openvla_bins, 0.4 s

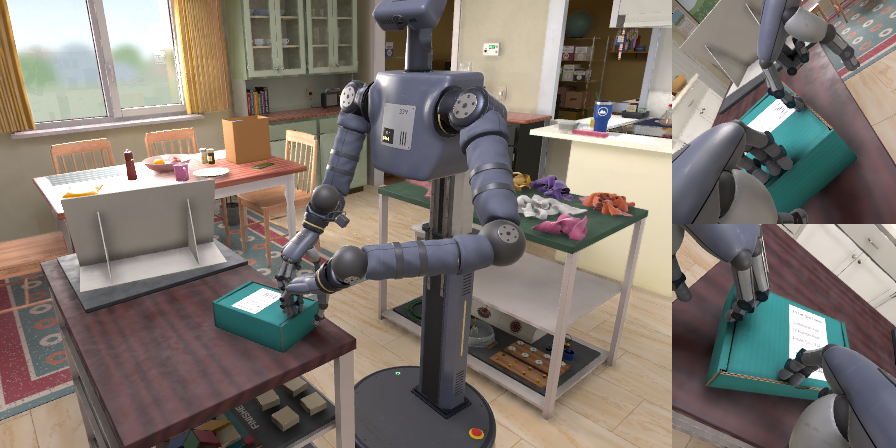R -82 150 1236, 12 91 39, -83 31 -46, 77, tips 15 2 124, 24 93 125, 7 95 126, -10 40 66, -21 39 60. L -65 205 1104, -13 88 45, 73 40 -56, 42, tips 15 -19 124, 21 -74 125, 4 -78 126, -12 -75 122, -27 -77 109. Base. Camera 1468, -2 -94 -34

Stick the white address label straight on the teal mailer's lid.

130 122 149 128 128 128 197 128 128 128 128 128 128 128 126 127 128 128 128 128 128 128 128 128 128 128 127 128 110 128 128 128 127 128 128 128 130 126 128 128 128 128 128 128 128 128 128
